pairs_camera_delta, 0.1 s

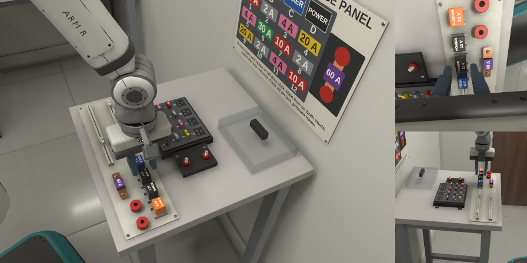R -112 71 701, -4 68 73, -89 30 -33, 30. Camera 626, 5 -68 -73

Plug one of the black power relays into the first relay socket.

position x=+0 y=+2 z=+2 rotation rx=-0.1 ry=+0.0 rz=+0.1
